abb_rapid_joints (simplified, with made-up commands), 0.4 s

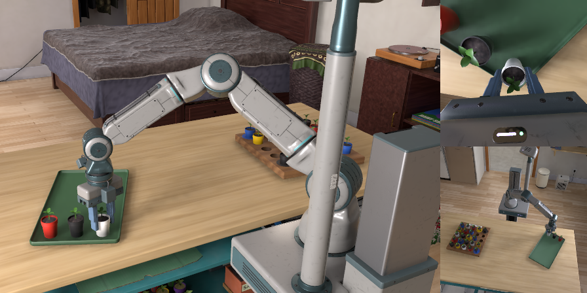R joints -33 50 38 85 -34 57 58, 386 488 43, -1 0 -100, 36 -93 0, 41. Torso joints 504. Base. Camera -780 771 779, 81 -44 -40, -46 -89 3
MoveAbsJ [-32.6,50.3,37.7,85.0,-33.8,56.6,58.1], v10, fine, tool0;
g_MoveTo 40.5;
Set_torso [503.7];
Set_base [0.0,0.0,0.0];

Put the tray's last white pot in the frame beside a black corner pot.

MoveAbsJ [-25.6,43.7,39.3,92.1,-31.4,56.0,55.4], v150, fine, tool0;
g_MoveTo 1.3;
